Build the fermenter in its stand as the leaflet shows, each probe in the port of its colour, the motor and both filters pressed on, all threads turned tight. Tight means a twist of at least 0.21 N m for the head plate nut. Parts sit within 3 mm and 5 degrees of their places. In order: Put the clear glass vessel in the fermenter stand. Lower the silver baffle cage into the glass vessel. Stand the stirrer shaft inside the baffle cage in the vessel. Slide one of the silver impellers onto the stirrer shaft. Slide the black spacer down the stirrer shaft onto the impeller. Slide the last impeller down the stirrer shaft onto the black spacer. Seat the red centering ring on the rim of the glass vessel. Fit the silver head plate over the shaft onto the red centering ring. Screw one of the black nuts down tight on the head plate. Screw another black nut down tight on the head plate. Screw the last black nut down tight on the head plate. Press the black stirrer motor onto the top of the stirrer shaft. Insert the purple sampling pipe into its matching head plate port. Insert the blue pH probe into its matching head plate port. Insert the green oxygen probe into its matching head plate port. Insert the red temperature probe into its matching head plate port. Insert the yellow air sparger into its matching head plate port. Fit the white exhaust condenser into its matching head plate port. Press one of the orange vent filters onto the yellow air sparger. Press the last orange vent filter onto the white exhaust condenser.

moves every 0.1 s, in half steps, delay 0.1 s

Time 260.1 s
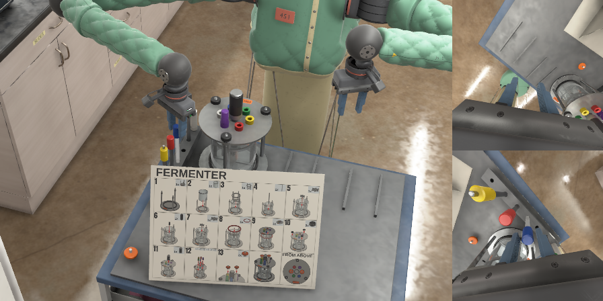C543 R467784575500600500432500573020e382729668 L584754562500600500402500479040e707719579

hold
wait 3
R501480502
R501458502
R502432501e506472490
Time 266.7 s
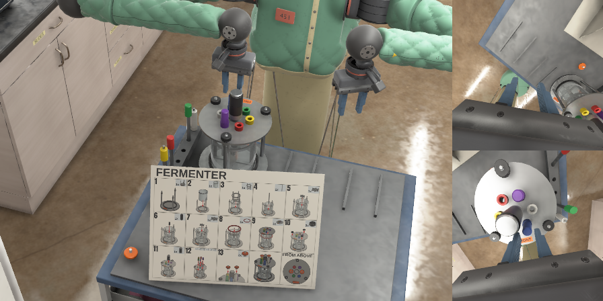C543 R506754590500600500404500529028e395713647 L584754562500600500402500479040e707719579

R471424509500500500503
R451484517
R431544522500500500503e459538558
R421572523e454548570
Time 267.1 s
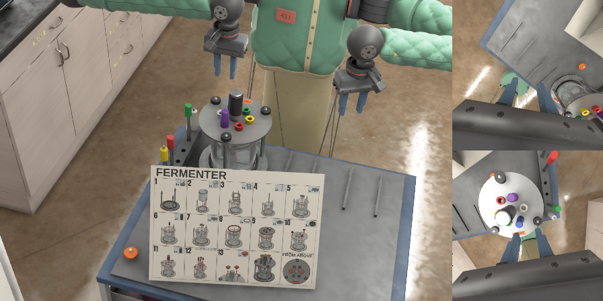C543 R499748592500600500404500529034e392711652 L585754562500600500402500479040e707719579

R421572523
R429568522
R439560520500500500503
R453546516
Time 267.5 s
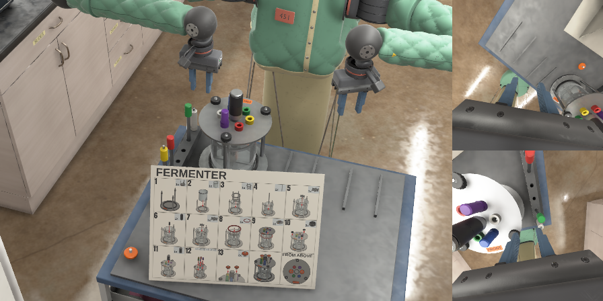C543 R482764597500600500404500529037e382721669 L584754563500600500402500479040e707719579

R462536512
R475524508
R487514505
R493506504
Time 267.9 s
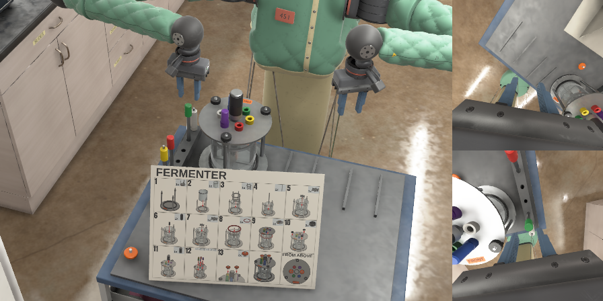C543 R475771599500600500404500529037e378726679 L584754563500600500402500479040e707719579

hold
R501498502
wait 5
R504496501
hold
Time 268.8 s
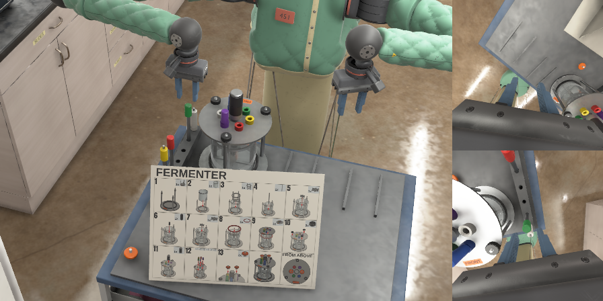C543 R474772599500600500404500529037e378727680 L584754562500600500402500479040e707719579

hold
hold
R502512501
R502528501e502510491
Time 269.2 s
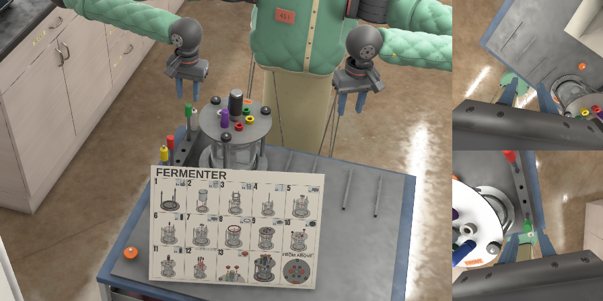C543 R474773599500600500404500529037e378728680 L584754562500600500402500479040e707719579

R502538501e502512491
R501542502e504514491
R501538502e500518494
R501524504
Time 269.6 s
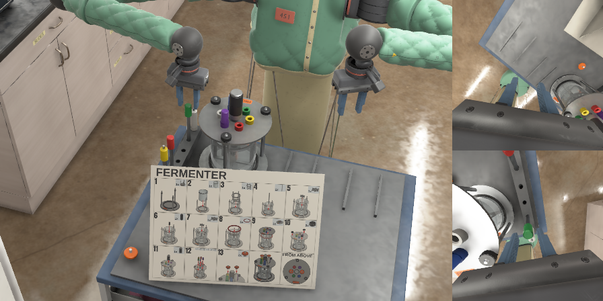C543 R474781599500600500404500529037e378729680 L584754562500600500402500479040e707719579

R503512503
hold
hold
R501498502500500500463
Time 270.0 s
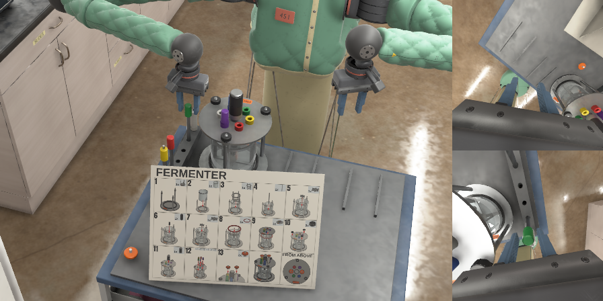C543 R474784599500600500404500529037e378731680 L584754563500600500402500479040e707719579

hold
hold
hold
hold
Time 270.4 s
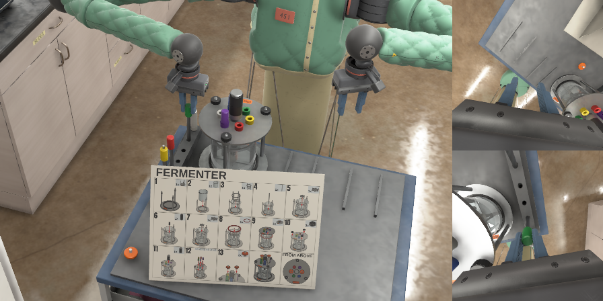C543 R474784599500600500404500529020e378731680 L584754562500600500402500479040e707719579

hold
R502478501
R502456501
R502430501
R502410501
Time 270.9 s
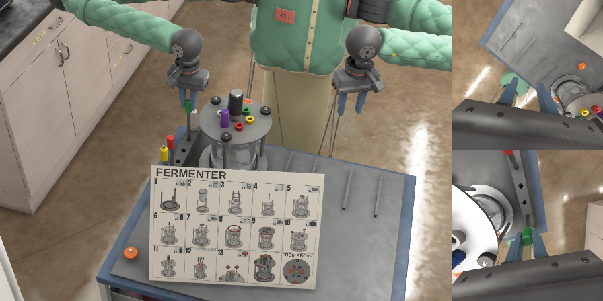C543 R474779599500600500404500529020e378730680 L584754562500600500402500479040e707719579

R511398501e511458479
R518396497e515454469
R526394495e519458460
R530394494e523456455
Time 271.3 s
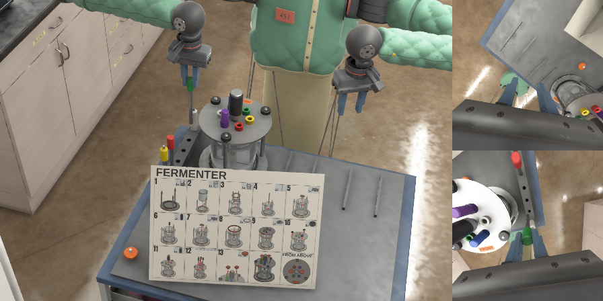C543 R477757598500600500404500529020e379721677 L584754563500600500402500479040e707719579

R531398492e525454454
R537398492e529450451
R549408489e536450441
R562418486
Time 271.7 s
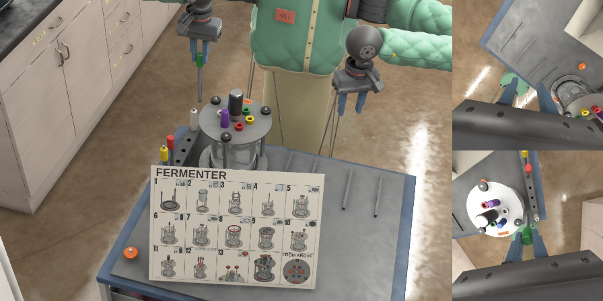C543 R486732595500600500404500529020e386707666 L584754562500600500402500479040e707719579

R572426483
R577428480
R579430479
R580438481e561454431
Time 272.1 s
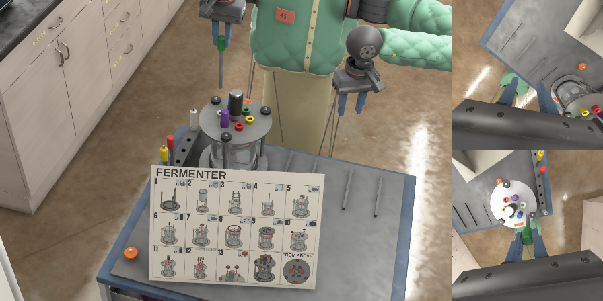C543 R500719591500600500404500529020e394698654 L584754562500600500402500479040e707719579

R576474482e556468438
R566516485
R541554491
R514574498
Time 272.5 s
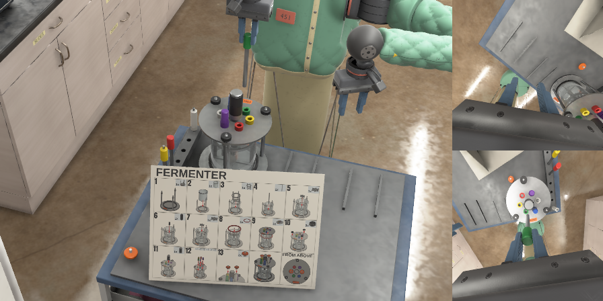C543 R517719586500600500404500529020e406692640 L585754562500600500402500479040e707719579

R499570502
R497554503
R499534504
R501518504
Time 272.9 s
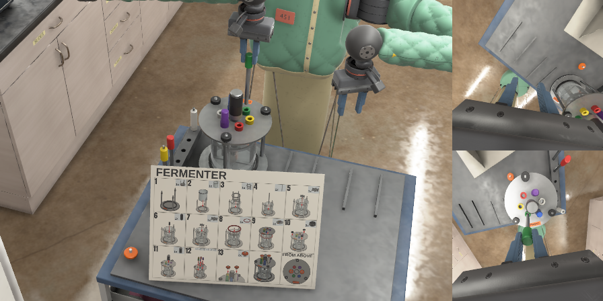C543 R516732586500600500404500529020e404698638 L584754562500600500402500479040e707719579

R501508504
hold
hold
R497498503
hold
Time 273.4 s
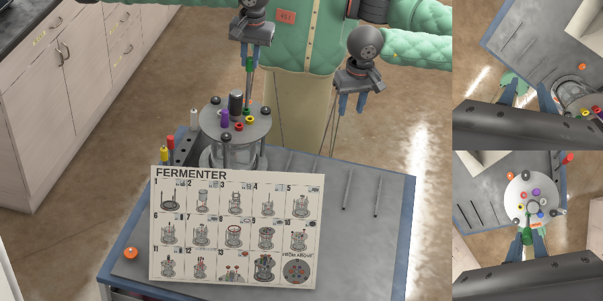C543 R517733586500600500404500529020e404699638 L584754562500600500402500479040e707719579

hold
hold
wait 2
R497496505
hold
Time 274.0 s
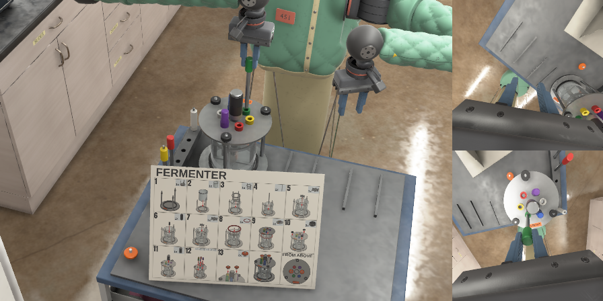C543 R517734586500600500404500529020e404699638 L584754562500600500402500479040e707719579

hold
hold
R497502505
R497506505
R497508503
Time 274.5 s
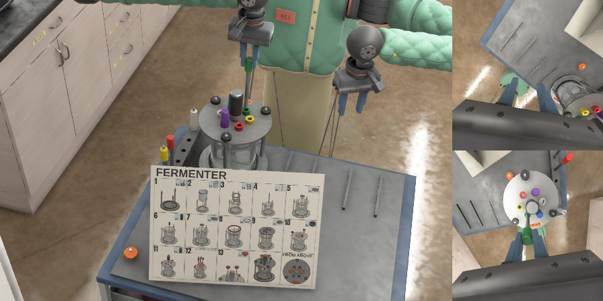C543 R516734586500600500404500529020e404699639 L584754562500600500402500479040e707719579

R497512503
R499516502
R499524502
R499542502e497520495
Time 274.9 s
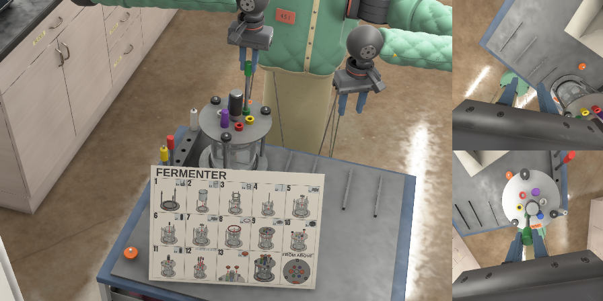C543 R516738586500600500404500529020e403701639 L584754562500600500402500479040e707719579

R499558504
R497570505
R497572503
R499570502
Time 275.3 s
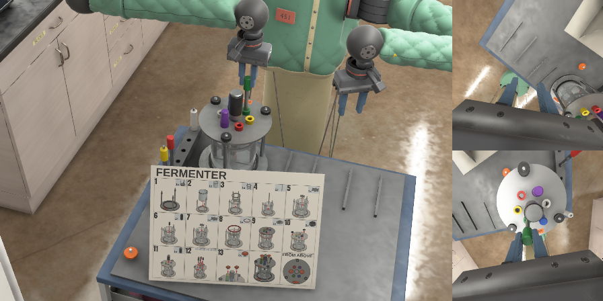C543 R516752586500600500404500529020e402707638 L584754562500600500402500479040e707719579

R499562504
R499550504
R499534502
R499522504
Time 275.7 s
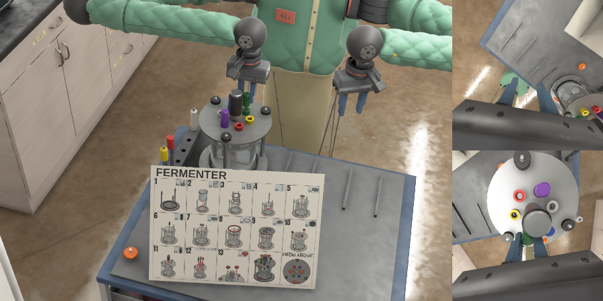C543 R516766586500600500404500529020e401716637 L584754562500600500402500479040e707719579

R499514504
hold
R497500503
hold
hold
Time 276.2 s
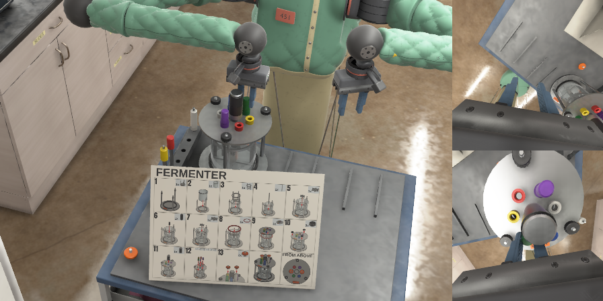C543 R516768586500600500404500529020e401717637 L584754562500600500402500479040e707719579

R499498502
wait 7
R499498502500500500510
R499498502500500500509
hold
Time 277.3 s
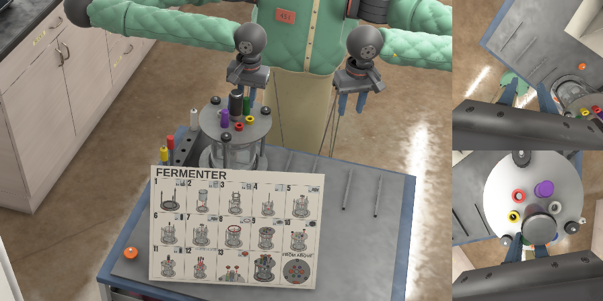C543 R516768586500600500404500529030e401717636 L584754562500600500402500479040e707719579

hold
R499492504
R499476504
R499456504
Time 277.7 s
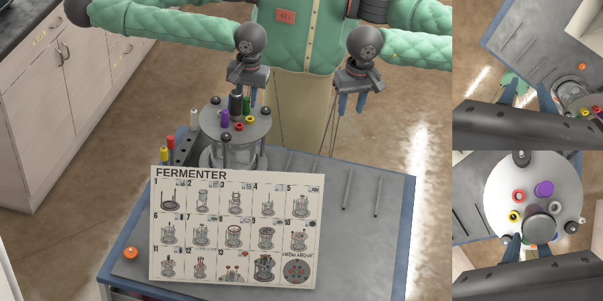C543 R516766586500600500404500529029e401716637 L584754562500600500402500479040e707719579

R499430502
R497408503
R492398500
R478406493500500500503e498462515
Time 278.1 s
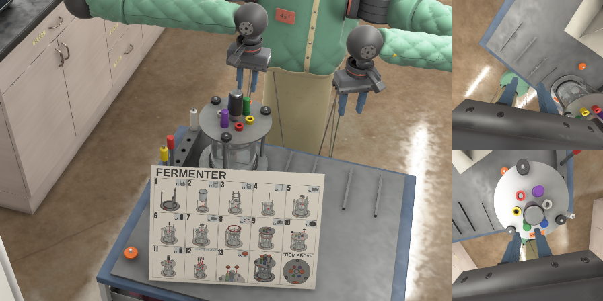C543 R516748586500600500404500529029e402708638 L584754562500600500402500479040e707719579

R445450479
R417496466500500500504
R405526461
R405540459
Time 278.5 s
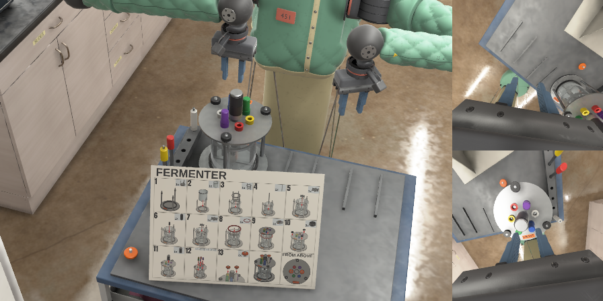C543 R500744580500600500404500529033e395709647 L584754562500600500402500479040e707719579

R412550463
R419556467498500501503e474536534
R422560469e477536531
R424560468
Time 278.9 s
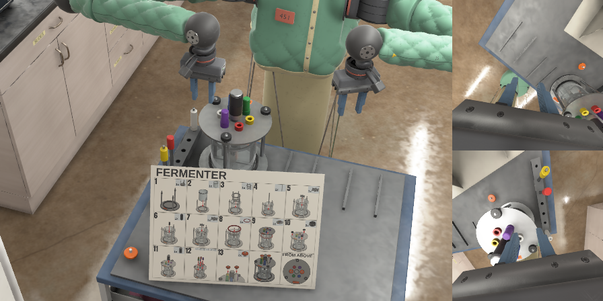C543 R483755572501600500404500529036e390715654 L584754562500600500402500479040e707719579

R428558471
R435552473
R449540478
R461530483499500502503
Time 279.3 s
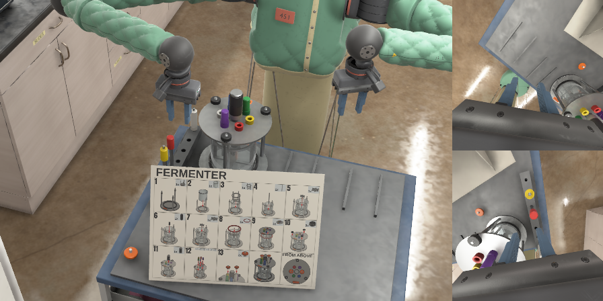C543 R468768566501600500404501530036e386723661 L584754562500600500402500479040e707719579

R475518490
R486510495
R494504500
R498500501
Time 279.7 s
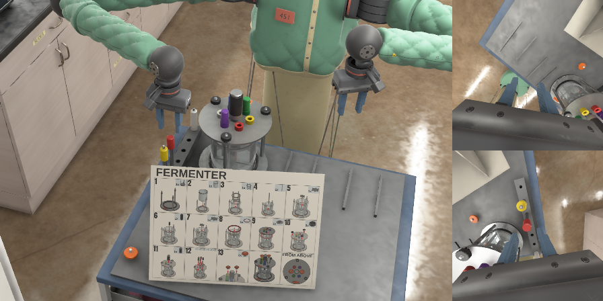C543 R463772564500600500404500529039e384726663 L584754562500600500402500479040e707719579

hold
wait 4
R502496501
hold
hold
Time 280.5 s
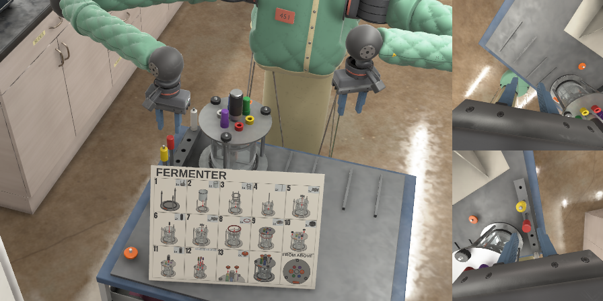C543 R463772563500600500404500529039e384726663 L584754562500600500402500479040e707719579

R501500502
R502514501
R502528501
R502538501
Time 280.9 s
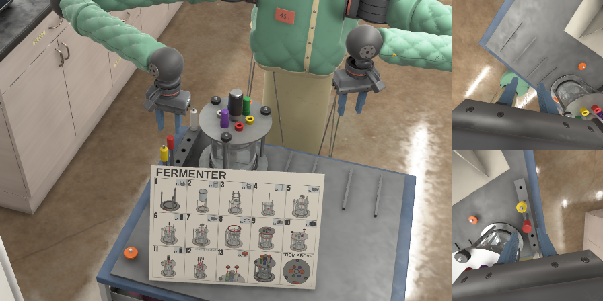C543 R463773563500600500404500529039e384726662 L584754562500600500402500479040e707719579

R501542502e505514488
R501536502
R501526502
R501512502
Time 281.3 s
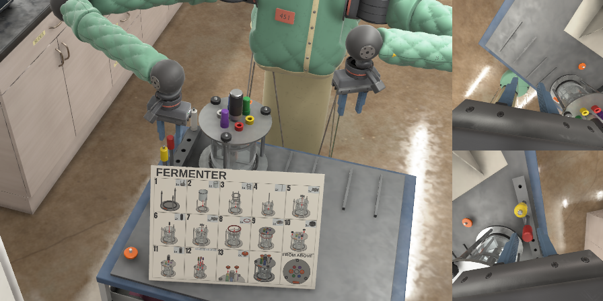C543 R463783563500600500404500529039e384730662 L584754562500600500402500479040e707719579

hold
hold
R501498502502502499461
hold
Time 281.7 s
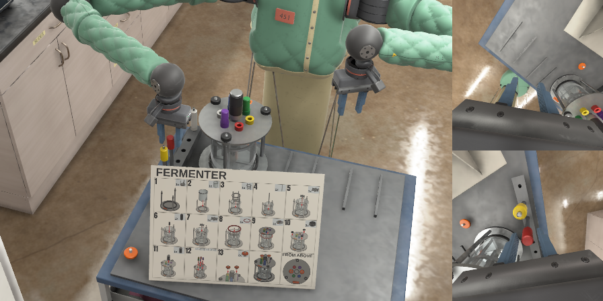C543 R463784563500600500404500530039e384730662 L584754562500600500402500479040e707719579

R502496501500500500500
hold
R501496504
hold
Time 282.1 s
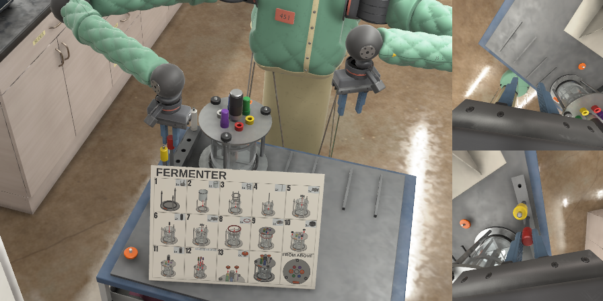C543 R463784563500600501405500530020e384730662 L584754562500600500402500479040e707719579

hold
hold
R501480502
R501458502
R502432501
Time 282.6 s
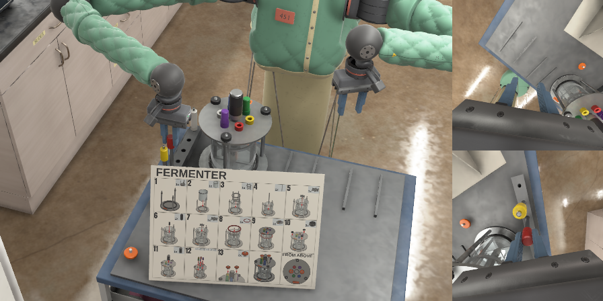C543 R463783563500600500405500530020e384730662 L584754562500600500402500479040e707719579

R505412503
R516402504
R528398505e518458473
R543404507e522458465
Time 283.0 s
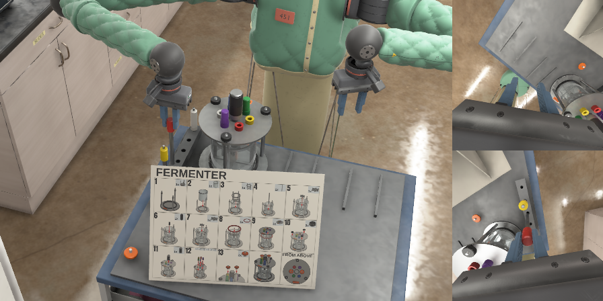C543 R464766563500600500405500530020e385724661 L584754563500600500402500479040e707719579

R552408509e527460460
R556410510e527462460
R558410510e532458457
R558414510e534460456
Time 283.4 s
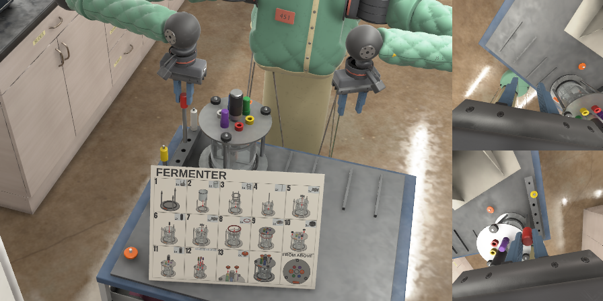C543 R476743565500600500405500530020e391711653 L584754562500600500402500479040e707719579

R563416513e538458455
R569418513e540458455
R576426513e545440459
R584450513e549430465
